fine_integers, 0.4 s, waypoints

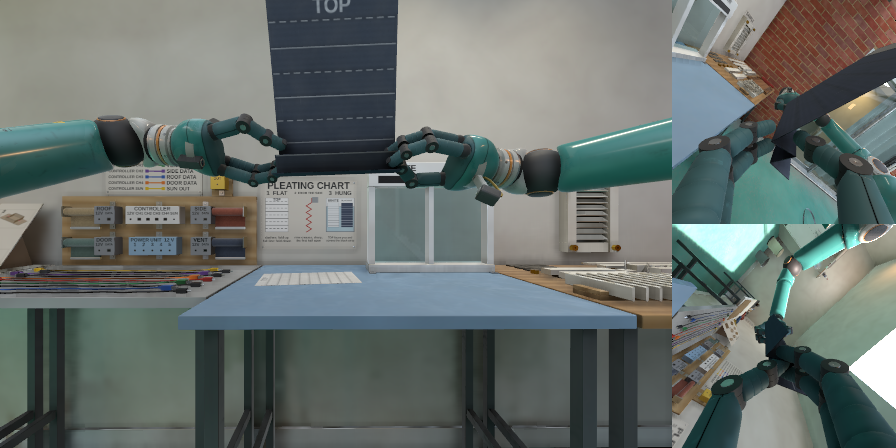R 563 -88 1080, -10 99 8, -75 -13 65, 0, tips 0 -3 143, 12 0 144, -12 1 145. L 582 91 1088, 5 -100 -7, -77 -8 63, 19, tips 0 19 145, 12 -17 146, -12 -18 147. Base. Head 0 0. Camera 185 0 981, 100 0 0, 0 -100 0
56343,-8815,107960,-8434,16140,18310,0,0,-262,14250,1151,-3,14421,-1151,60,14496,58166,9117,108839,15436,-6833,7113,1925,0,1888,14545,1152,-1704,14627,-1152,-1790,14690,0,0,0,-15,10

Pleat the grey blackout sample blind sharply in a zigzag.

56362,-8801,107986,-8395,16156,18341,0,0,2388,12378,1151,-2155,13062,-1151,-2228,13134,58069,9067,108784,16157,-5451,6452,1932,0,1897,14502,1151,-1720,14640,-1151,-1784,14692,9,-5,-1,-20,12
